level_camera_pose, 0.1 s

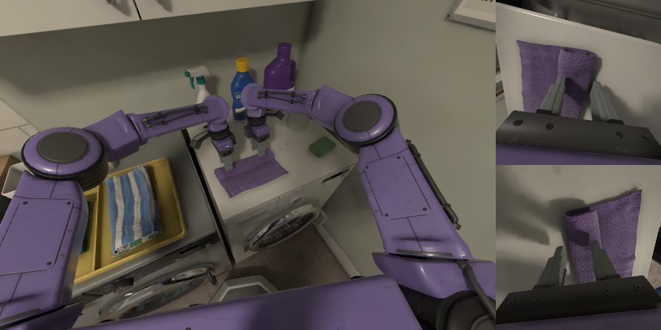R 41 518 478, 9 98 -17, 45 -19 -87, 41. L -80 520 413, 9 98 -17, -45 19 87, 42. Base. Head -8 52. Camera 564, 0 79 61, 100 0 0
R510630370509598483545481413041 L480630353509598483455519587042 B500500500 E500500

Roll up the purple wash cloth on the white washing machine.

R510633370508598483545481413040 L480633354509598483455519587042 E501500
